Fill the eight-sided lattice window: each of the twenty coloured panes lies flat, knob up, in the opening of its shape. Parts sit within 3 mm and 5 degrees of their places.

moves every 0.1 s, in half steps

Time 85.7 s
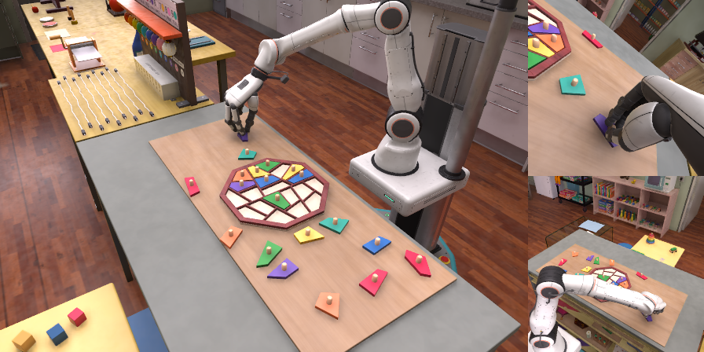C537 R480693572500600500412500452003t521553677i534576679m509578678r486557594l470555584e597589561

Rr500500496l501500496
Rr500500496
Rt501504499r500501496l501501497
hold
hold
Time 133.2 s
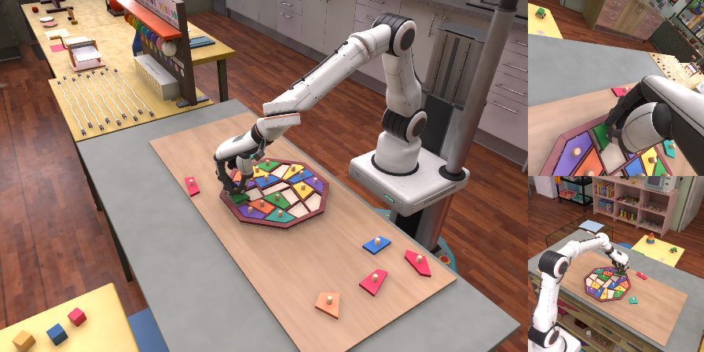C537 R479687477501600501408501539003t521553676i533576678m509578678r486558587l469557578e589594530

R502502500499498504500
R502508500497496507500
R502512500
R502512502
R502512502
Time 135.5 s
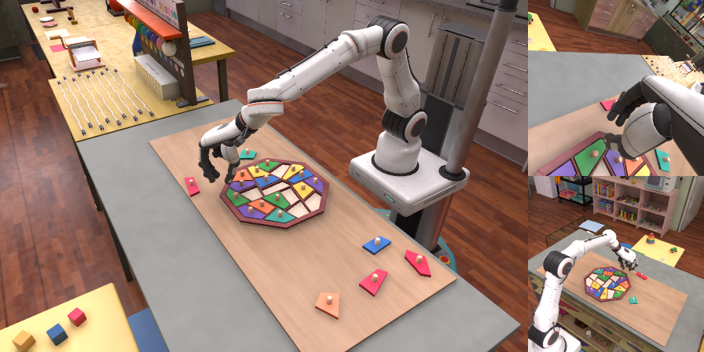C537 R465681484499600500410499544025t521543676i534590678m509589678r486557594l469556583e585596530

R400510552500516498500
R405516551500516500500l501499501
R423520542502514502500
R443520532502510502500
R466516518
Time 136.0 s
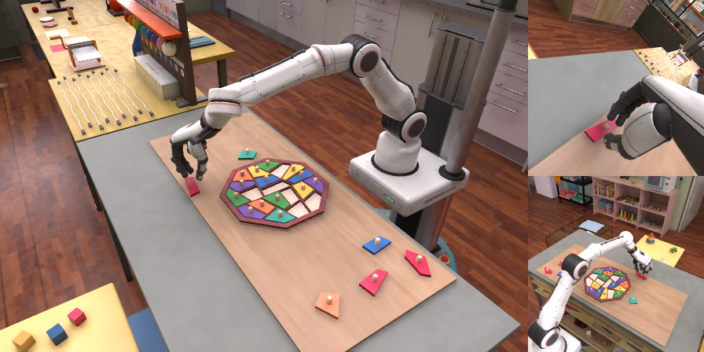C537 R444686495501600500416501555025t521543676i534590679m509589678r486557594l470555585e567608526

R484510509500502502500
hold
hold
R502498500
hold
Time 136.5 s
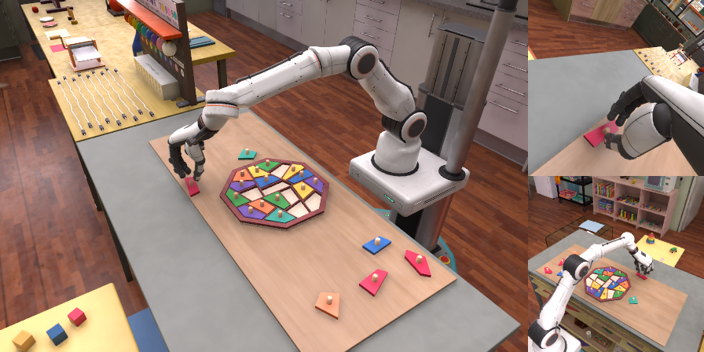C537 R443687496500600500417500555025t521543676i534590679m509589678r486557594l470555585e565609526

R502500500t500502500i500496499m500497500
R502508500t500504500i500493499m500495500
R500518500i500494500m500495500
R500524500t500504500i500496500m500495500
R502522500t500503500i500496500m500495500
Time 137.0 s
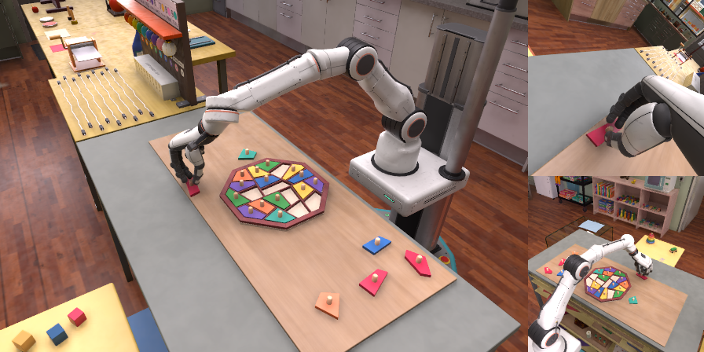C537 R442690496501600500417500555015t521547676i534583678m509584678r486557594l470555585e565610526

R502514502t500503500i500495500m500495500
R502508502t500504500i500495500m500495500
Ri500495500m500495500
Rt500504500i500495500m500495500
Rt500501500i500499500m500499500
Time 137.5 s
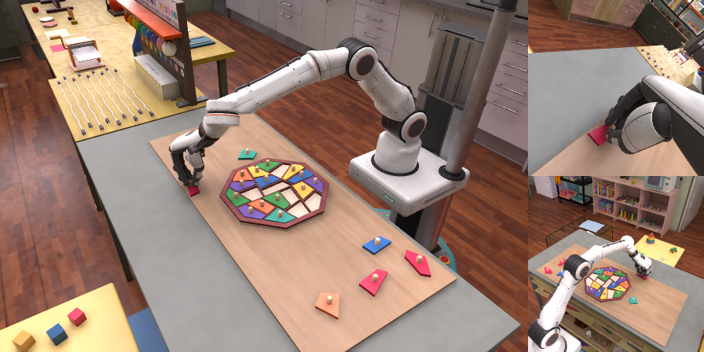C537 R443693496500600500417500555004t521551677i534577678m509576678r486557594l470555585e564610526

Rt500503499i499499499m500499499r500500497l500501498
Rr500500496l500500496
Rt500505499i499497499m500497499r500500496l501500496
Rr500500496l501501497
R502496500r499501497l500501498
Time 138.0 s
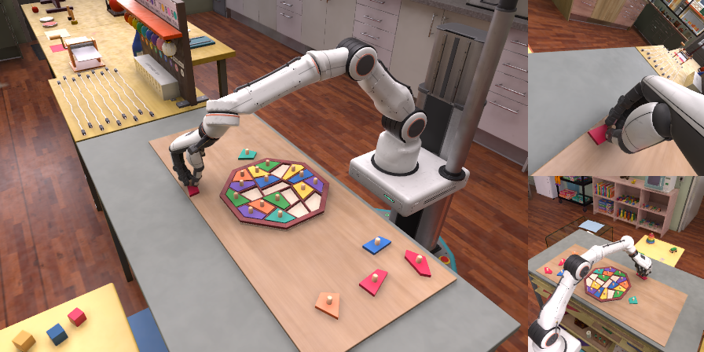C537 R443693496500600500417500555003t521552677i534576678m509576678r486557589l470556580e564610526

R502488500r499501497l500501498
R502478500
R502466502
R506456501500496500500
R514452501500490500500
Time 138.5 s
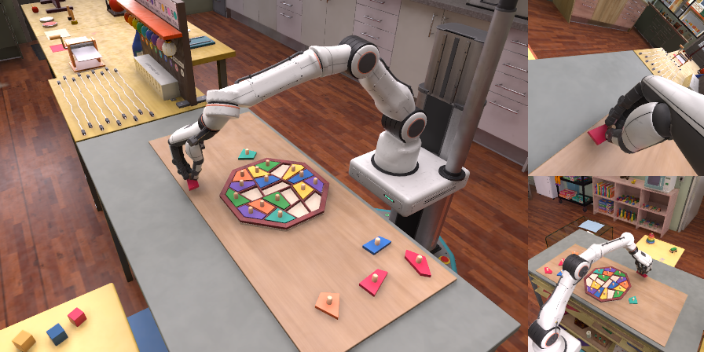C537 R443685496500600500416500554003t521552677i534576678m509576678r486558587l470557578e566609527

R529454499500480500500
R549468497500464500500
R568478497500448500500
R584490496500436500500
R593496495498430500500
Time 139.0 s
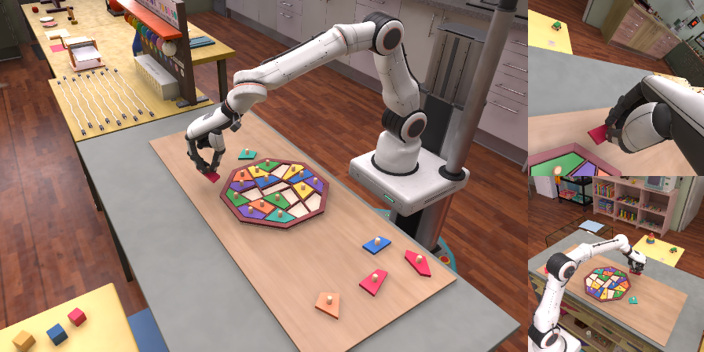C537 R460680494500600502401500512003t521552677i534576678m509576678r486558587l470557578e583595536

R586498496498434500500
R576498498498442500500
R572498497498446500500
R568498497496450497500
R564498496496450497500
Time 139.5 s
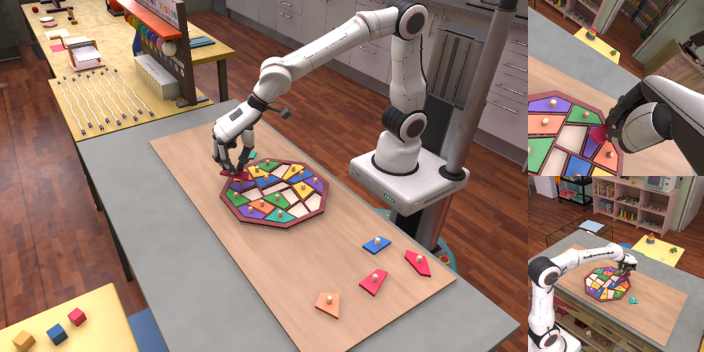C537 R480679493499600501408499460002t521552677i534576678m509576678r486558587l470557578e600588545

R564500498498450498500
R565500498498450498500
R568500497498448498500
R566498496498450498500
R568502495499448496500
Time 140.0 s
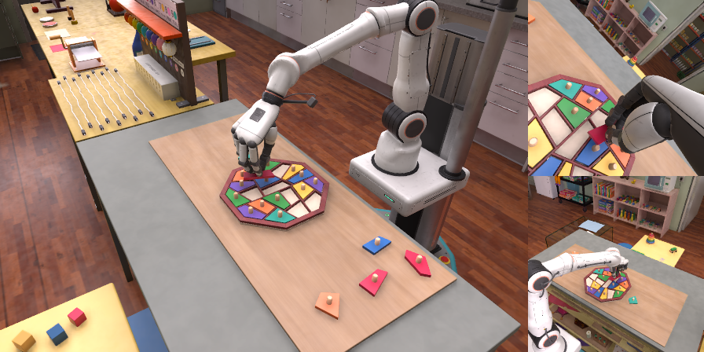C537 R497680491498600501437499423002t521552677i534576678m509576678r486558587l470557578e609586549

R570506495499446496500
R556514496499456496500
R537520497499470496500
R520526500499484496500
R510526502499494496500
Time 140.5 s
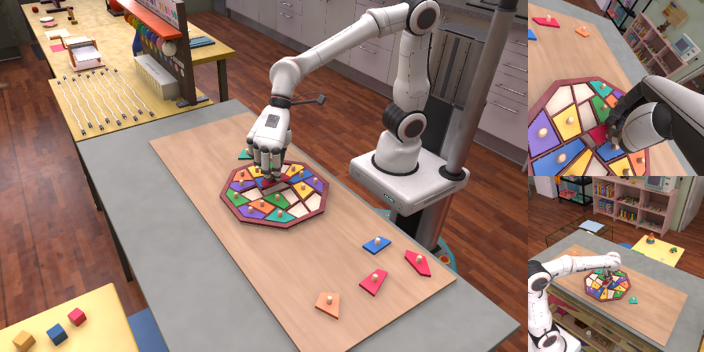C537 R508684490499600500462500407002t521552677i534576678m509576678r486558587l470557578e610586550

R504522503
R500514500
R500506500
hold
R502500502
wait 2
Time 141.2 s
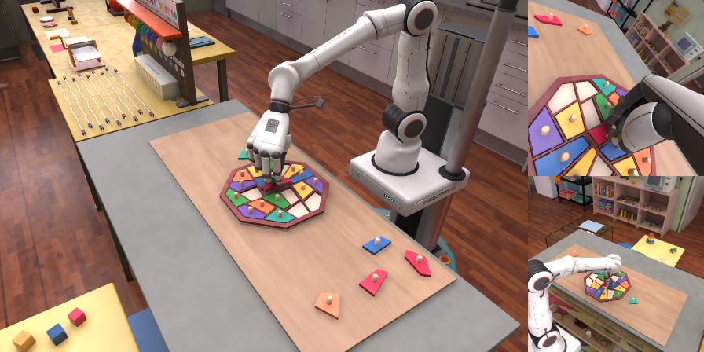C537 R508687490500600500462500407002t521552677i534576678m509576678r486558587l470557578e608587550

hold
R500500500500494500500
R500502500500490502500
R500504500500492502500
R500506500500494500500
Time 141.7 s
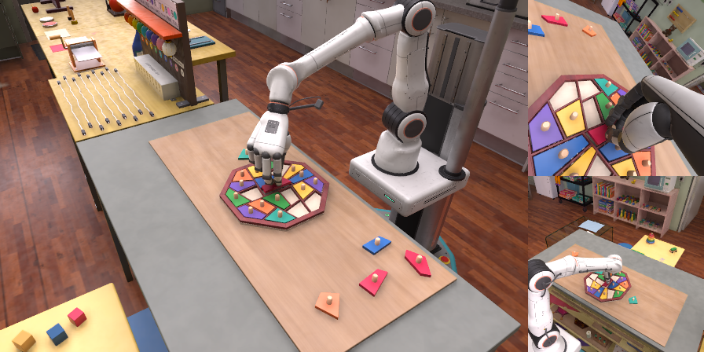C537 R508688490500600500467500405002t521552677i534576678m509576678r486558587l470557578e607587549

R500510500
R500512500
R502512500
R502508500
R502504502
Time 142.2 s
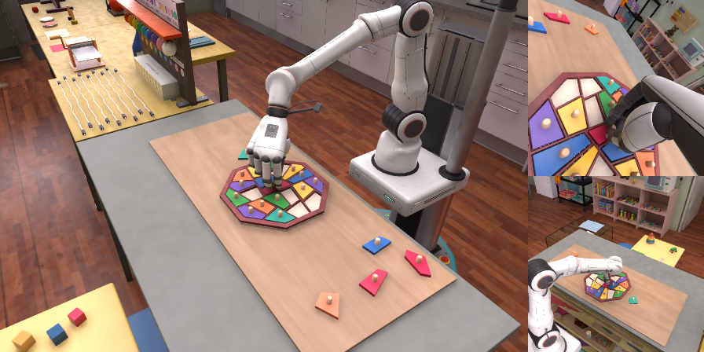C537 R508691490500600500468500405002t521552677i534576678m509576678r486558587l470557578e605587549

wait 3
Rt500502499i500499500m500498499
R500502500t500499500i500499500m500499500
Ri500501500m500501500
Rt500498500i500502500m500502500
R502500502t500498500i500503500m500503500
R502496502t500497500i500504500m500504500
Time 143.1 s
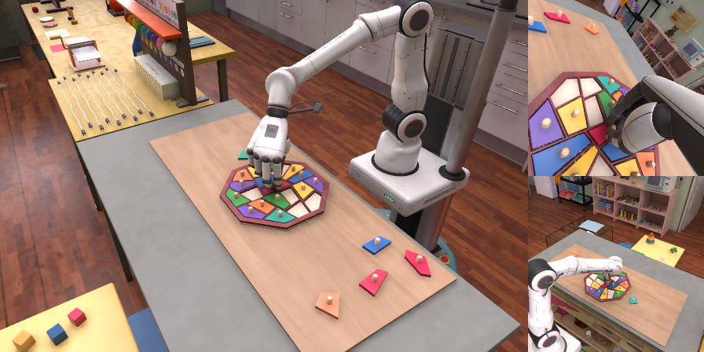C537 R508691490500600500468500405005t521551677i534578678m509577678r486558587l470557578e605587549

R502490500t500491500i501512500m500512500r500500503l500499502
R500480500t500491500i500512500m500512500l501498503
R501468496500502500500t500495500i500507500m500508500r500501504l501498504
R504460489500506500500t501500500m500502500r500500503l501500502
R510460471500512500500t500501500r500500503l500500502
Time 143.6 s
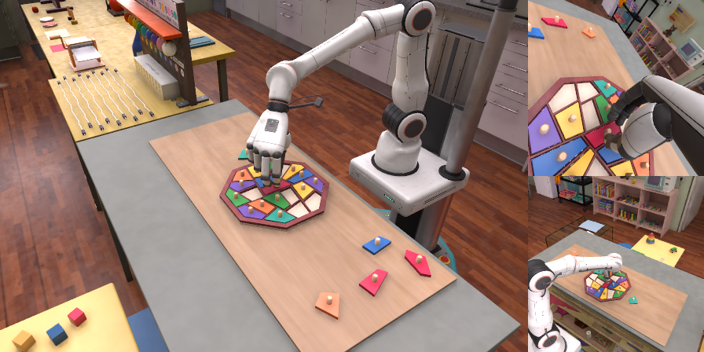C537 R508686489500600500467500406026t521542677i534590678m509590678r486558591l470555582e608587549

R515464452500518500500t500501500l500500502
R521476433500526500500r500500502
R524486417500532502500
R524496417500534502500
R522498425500530502500
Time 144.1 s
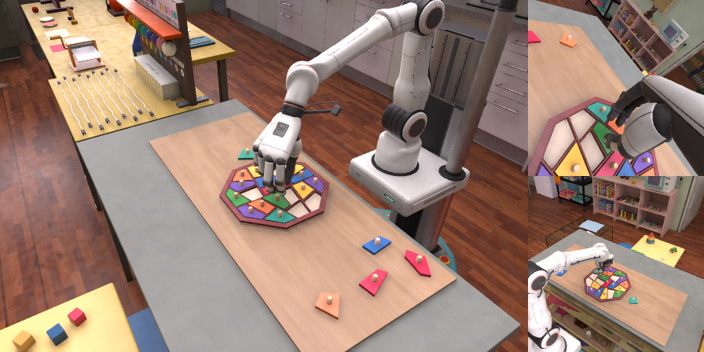C537 R513680471500600501444501417025t521543677i534589678m509590678r486557594l469555584e613586549

R522498429498528502500
R522498429498528502500
R522498429498528502500
R522498429498528502500
R522498427498528502500
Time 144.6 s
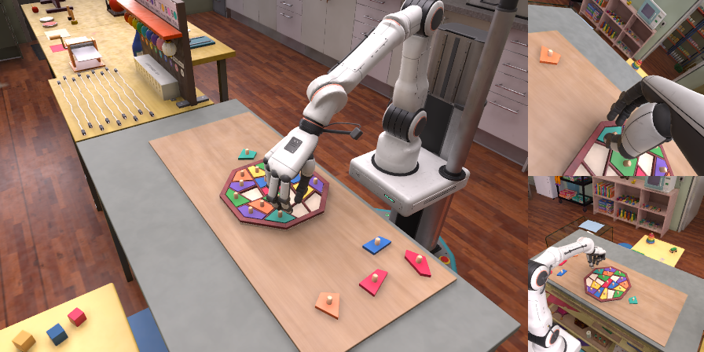C537 R519680451500600501424500435025t521543677i534589678m509590678r486557594l469555584e612586545

R523500423500530500500
R524500417500534500500
R525500411498536500500
R528498397498540502500
R532500388500546502500
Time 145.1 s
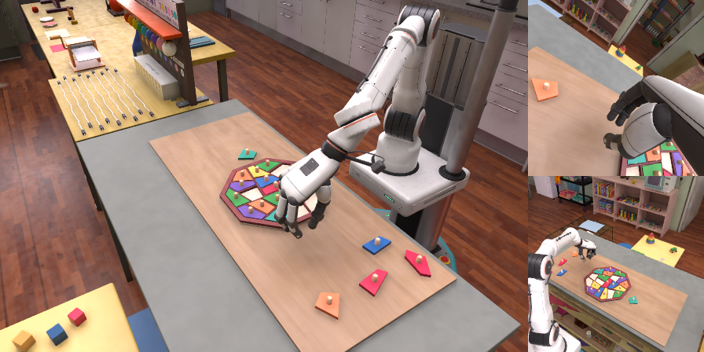C537 R525680427500600500407500463025t521543677i534589678m509590678r486557594l469555584e605590530

R535504382500548500500
R532508384500546500500
R528512395500540500500
R525516409500536500500
R523518423498532500500
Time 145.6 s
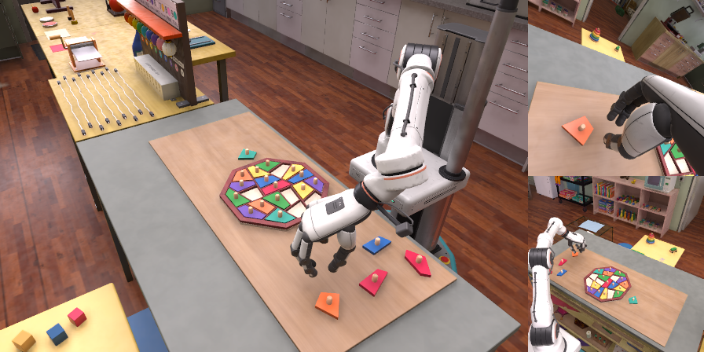C537 R533682398500600501400500503025t521543677i534589678m509590678r486557594l469555584e600607498

R518520438498524500500
R512518458498516500500
R506514479500510498500
R503506494
hold
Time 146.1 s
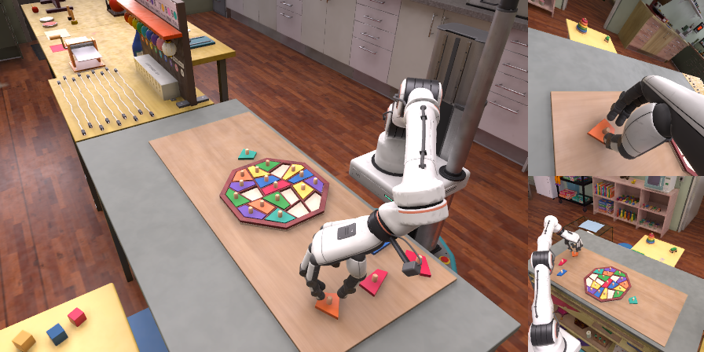C537 R536687387500600501402500518025t521543677i534589678m509590678r486557594l469555584e599621485

R500498502
hold
hold
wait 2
R499496504
hold
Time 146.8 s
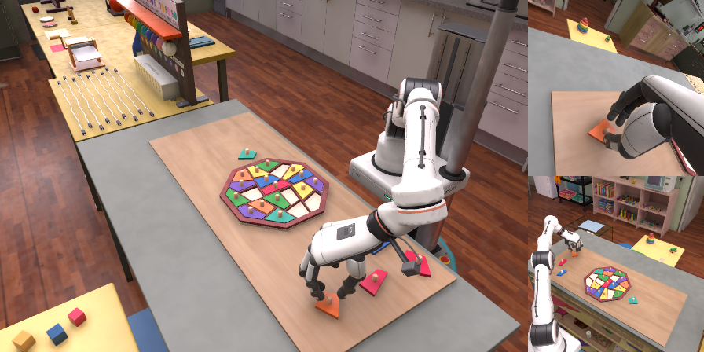C537 R536687387500600501402500517025t521543677i534589678m509590678r486557594l469555584e599621485

hold
hold
R502508502t500505500i500494500m500494500
R502520502498500500500
R502524502t500505500i500494500m500494500
R502520502t500504500i500494500m500494500
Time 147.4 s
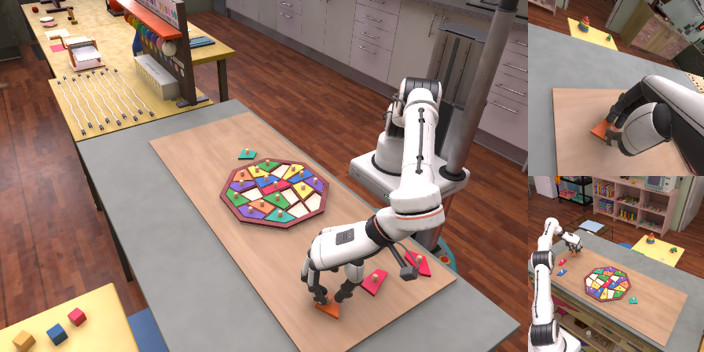C537 R536691387500600500402500517013t521549677i534583678m509583678r486557594l469555584e599621485

R502512502t500504500i500494500m500494500
R501506504t500504500i499494499m500494499
Rt500504500i499493499m500494499
Rt499500500i500497500m500498500
R500498502t500504498i500499499m500499499r500500499l501501499
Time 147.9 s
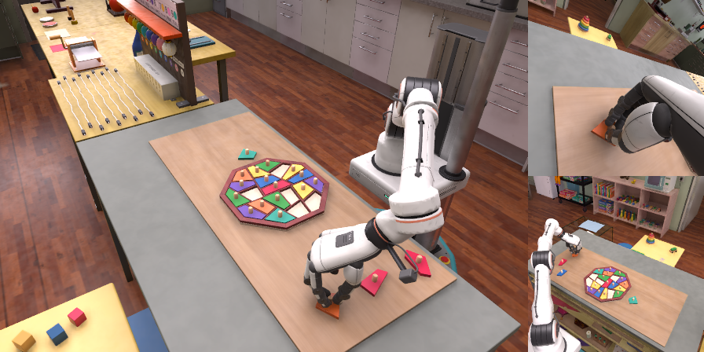C537 R536693387500600500402500517004t521551677i534576678m509577678r486557594l469555584e599621485

Rr500500496l501501497
Rt501506499i499498499m500497499l501501496
Rt500504500i499497500r500500496
Rr500501496l500501497
R502496502
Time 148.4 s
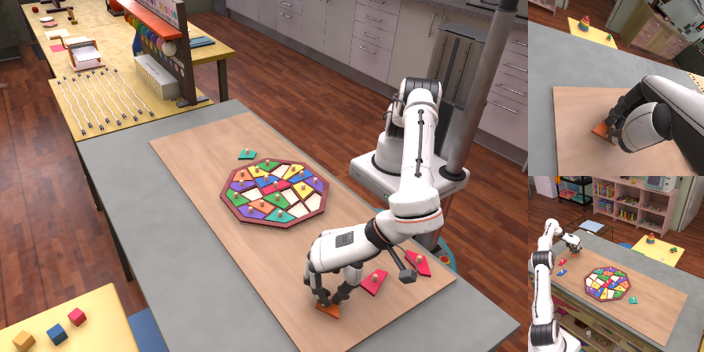C537 R536693387500600500402500517003t521552677i534576678m509576678r486558588l470557579e599621485

R502488502
R502478502
R499464504
R499458506500496500500
R499454514500490502500
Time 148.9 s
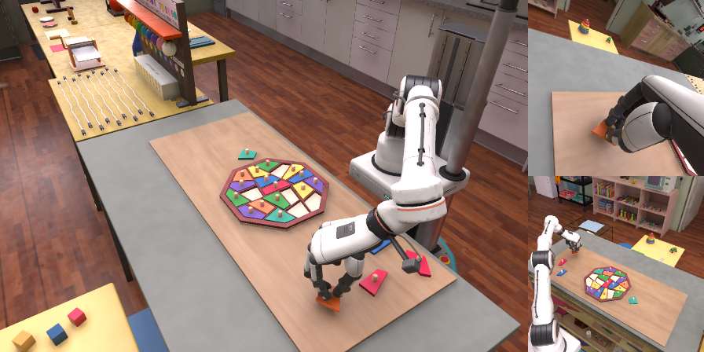C537 R536686387500600500401500516003t521552677i534576678m509576678r486558587l470557578e599620486

R497456524500480500500
R494466540500466500500
R490478551500454500500
R492488562500444500500
R491494570498438500500
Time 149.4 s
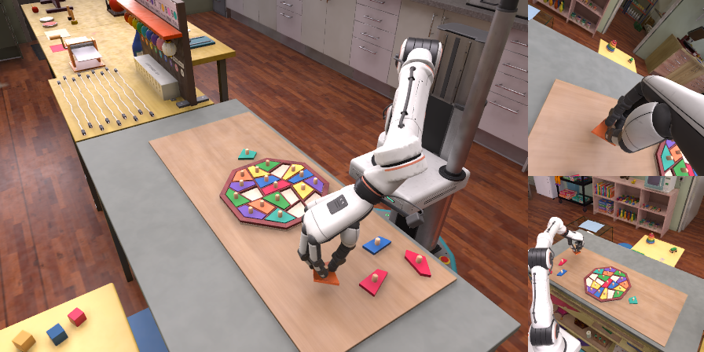C537 R534680400500600501403500475003t521552677i534576678m509576678r486558587l470557578e601602505

R490496573498436500500
R490496573498436500500
R492498566498442500500
R491498557498452500500
R493498549498458500500
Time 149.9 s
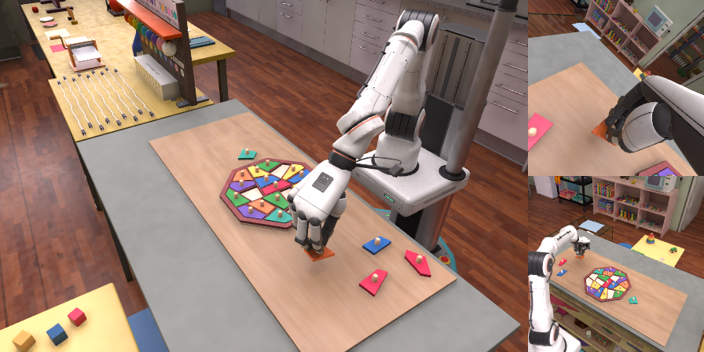C537 R531680416499600501429500429003t521552677i534576678m509576678r486558587l470557578e604591527

R493498546498460500500
R491496545500460500500
R491496545500460498500
R491498545500460498500
R491500545498460498500
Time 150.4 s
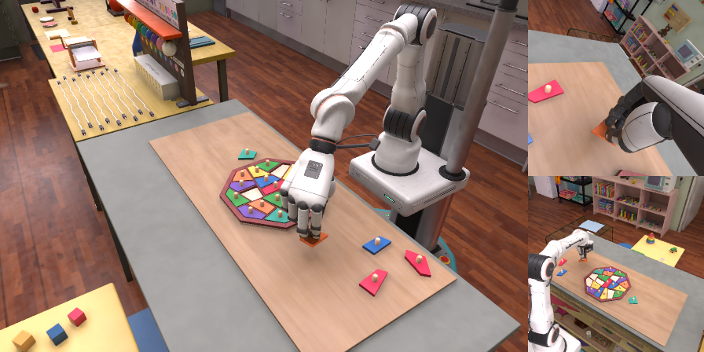C537 R529679428498600500460500408003t521552677i534576678m509576678r486558587l470557578e604589535

R493500548500458498500
R492498551500456498500
R492498551500452498500
R491498555500448498500
R490500561501444496500
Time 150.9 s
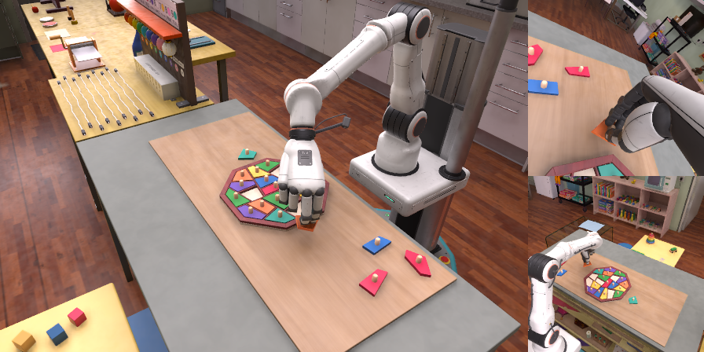C537 R527679441498600499504499400003t521552677i534576678m509576678r486558587l470557578e601589537

R489500569501438496500
R488500575503430496500
R487500577502430498500
R488504571503436496500
R491510559505446497500
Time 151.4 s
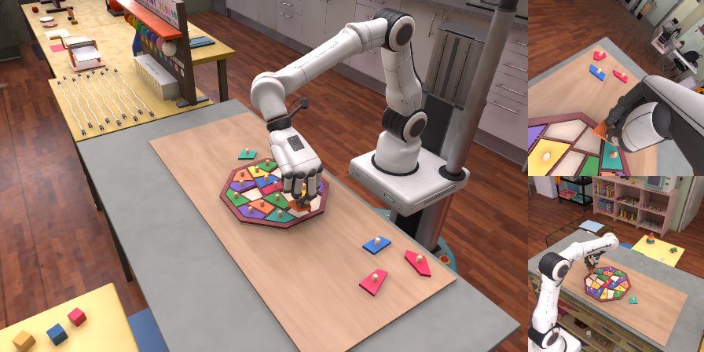C537 R524680460498600497560499420003t521552677i534576678m509576678r486558587l470557578e589593535

R494518542505462497500
R497522526505476497500
R499526514505488497500
R501526506
R501520504504498499500
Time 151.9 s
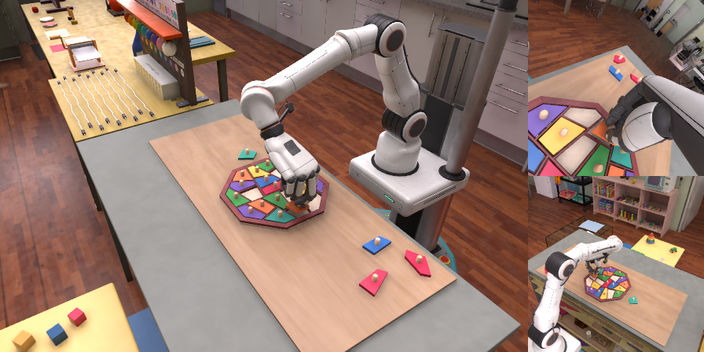C537 R523686465500600499572500431003t521552677i534576678m509576678r486558587l470557578e583596533

R504510503
R502504502
R502500502
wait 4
R502498500498500500500
R504498501
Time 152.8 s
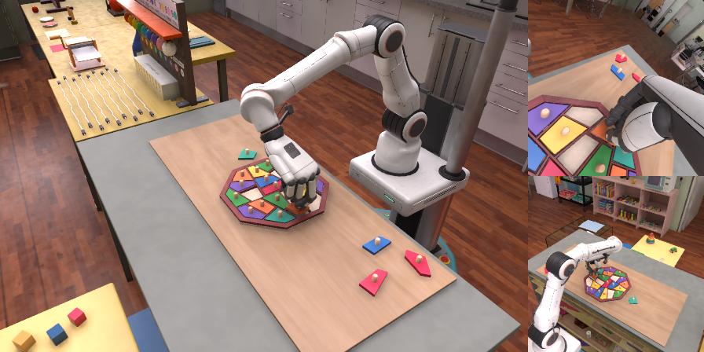C537 R523687465500600500572500431003t521552677i534576678m509576678r486558587l470557578e583596532

hold
hold
hold
R500502502500502500500
R502506502500504500500
R502510502
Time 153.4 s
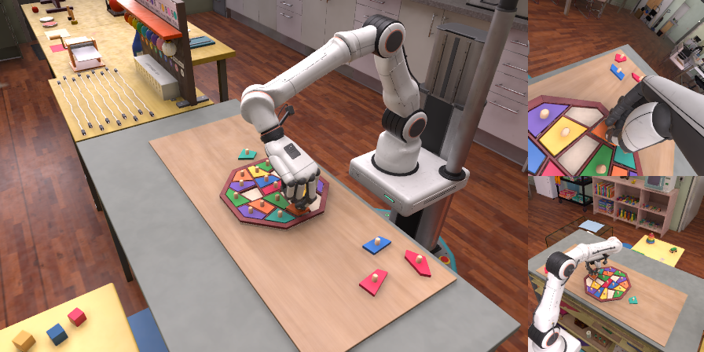C537 R524688465500600500572500430003t521552677i534576678m509576678r486558587l470557578e583596532

R502510500
R502510500
R502508502
hold
hold
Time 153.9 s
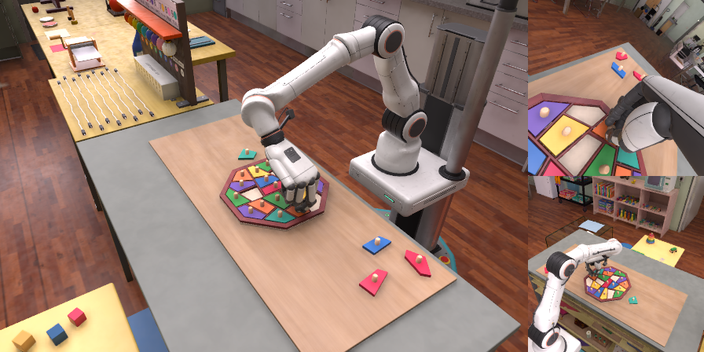C537 R524691465500600500571499430003t521552677i534576678m509576678r486558587l470557578e582596532

hold
R502500502t500502499i500499499m500499499
Rt500501500i500499500m500499500
Rt500499500i500501500m500501500
Rt500498500i500502500m500502500
Rt500498500i500503500m500503500
R500496502t500497500i500503500m500504500
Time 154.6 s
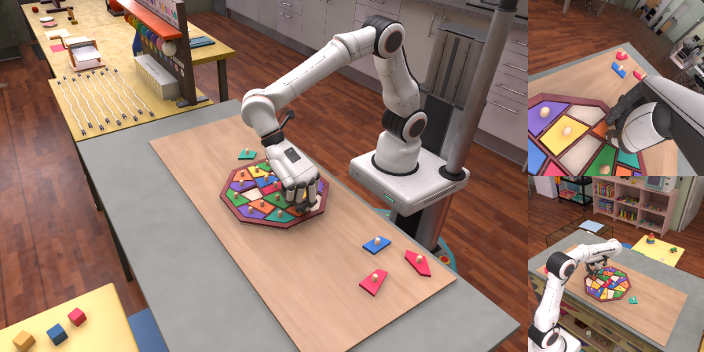C537 R524691465500600500571500430008t521550677i534579678m509579678r486558587l470557578e582596532

R500488502t500493500i500510500m500510500r500500503l500499502
R502478500t500493500i500511500m500511500l501498503
R506468499500502500500t500496500i500508500m500508500l501498504
R511460496500506500500r500500503l500500502
R523460486500514500500r500500503l500500502
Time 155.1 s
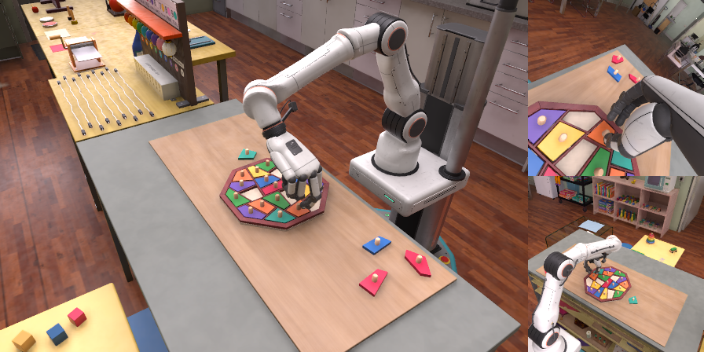C537 R525684464500600500569500427025t521543677i534589678m509590678r486558591l469555582e585595533

R541464475500522500500l500500502
R562476463500532500500r500499502
R576486451498542502500
R590494444498550502500
R597496441498552502500
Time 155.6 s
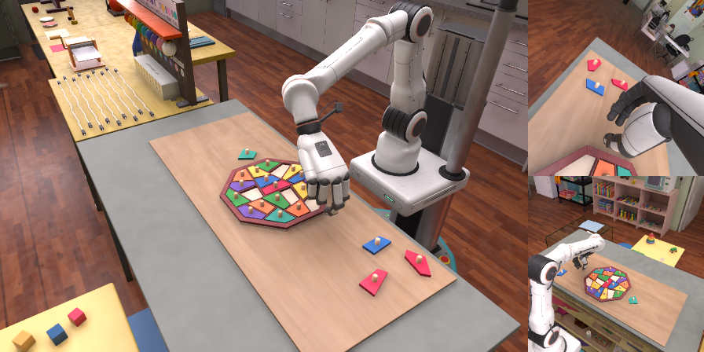C537 R544680451500600501538501408025t521543677i534589678m509590678r486557593l469555584e602588540

R594500443498552502500
R590504444498550500500
R581510450496544499500
R572514455496540501500
R564518461496536501500
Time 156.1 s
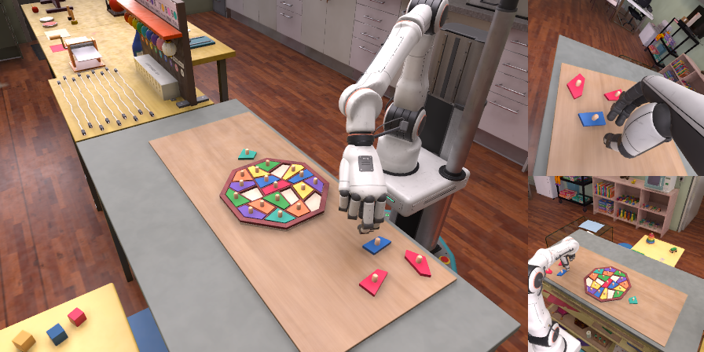C537 R566683437500600501496501400025t521543677i534589678m509590678r486557593l469555584e617586549

R553520467498528502500
R539520477498520502500
R523516488498510500500
R509508496498504500500
hold
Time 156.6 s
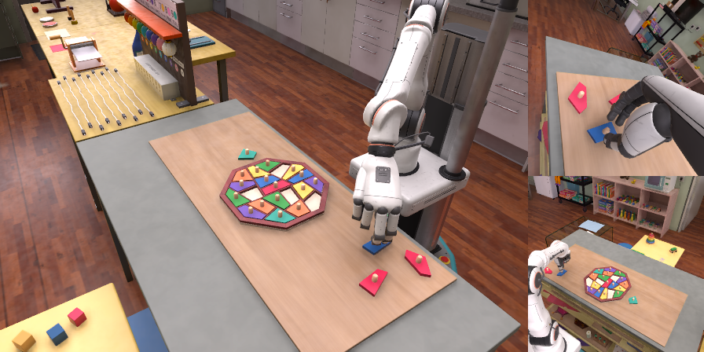C537 R573687432500600501483501401025t521543677i534589678m509590678r486557593l469555584e618586551

hold
hold
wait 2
R497500504
hold
hold
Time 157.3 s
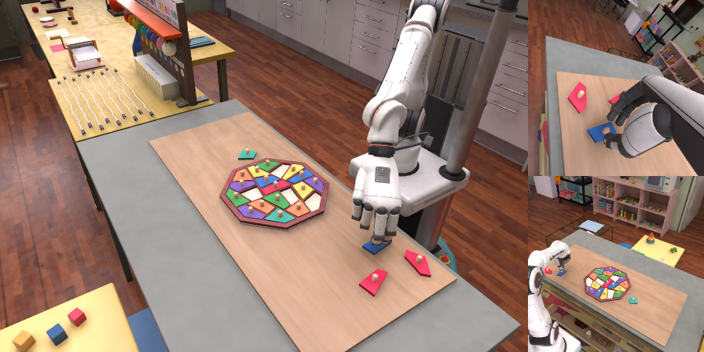C537 R572687432500600500483500401025t521543677i534589678m509590678r486557593l469555584e618586551

hold
R500510502t500506500i500495500m500495500
R500520502t500507500i500494500
R502524502t500507500i500494500m500494500
R502520502t500506500i500494500m500494500
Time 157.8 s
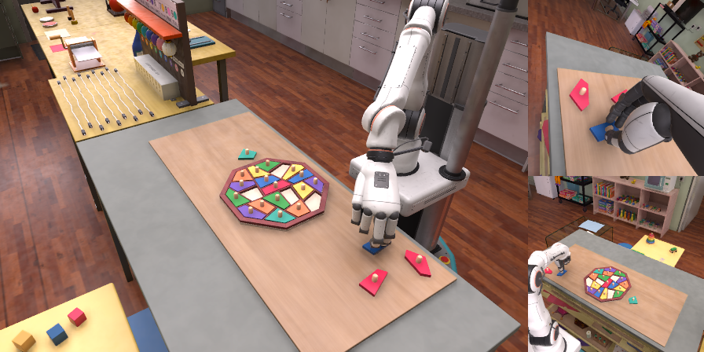C537 R573691432500600501483501401013t521550677i534584678m509585678r486557593l469555584e617586550

R500514502498500500500t500506500i500494500m500494500
R500506502t500506500i500493500m500494500
R500500502t500506499i500493499m500494499
Rt500504499i499497499m500498499
Rt501506498r500500498l501501498
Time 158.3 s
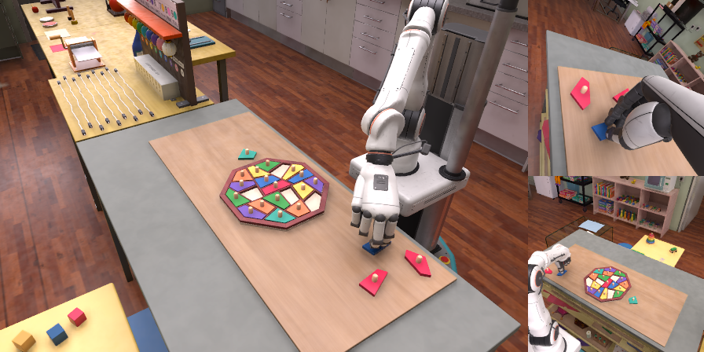C537 R573693432500600500483500401002t521554678i534577679m510579678r486557593l469555584e617586549

Rm499498499r500500496l501501497
Ri499498499r500500496l501501496
Ri499497499r500500496l500501497
hold
Rr499501497l500501498
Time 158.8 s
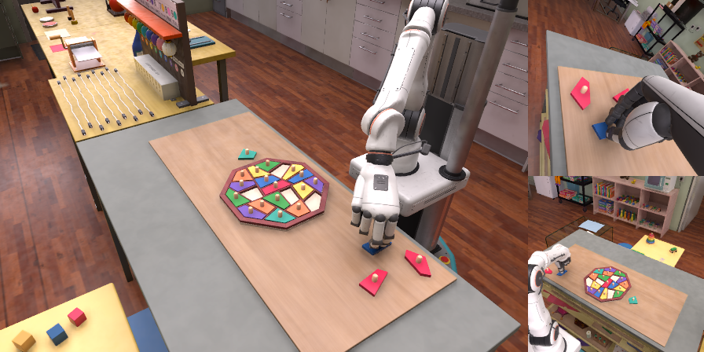C537 R573693432500600500483500401002t521555677i534578679m509579678r486557588l470557579e617586549

R500490502
R500478502
R500466502500502500500
R497458506500504500500
R488456512500510500500
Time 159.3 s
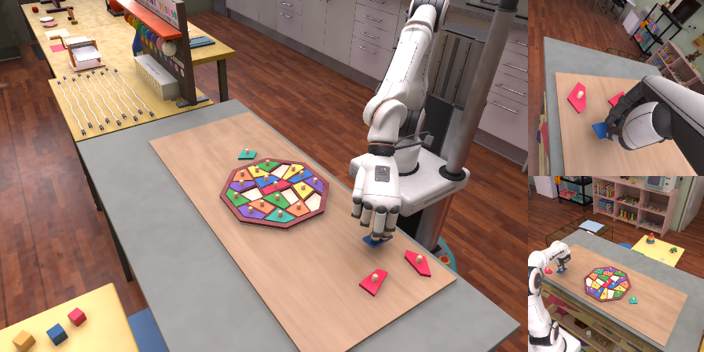C537 R572686433500600500481500402002t521555677i534578679m509579678r486558586l469557578e619586552

R477456522500520500500
R460468537500536500500
R448482549502548500500t500504499
R438492557502556500500
R436496559502558500500
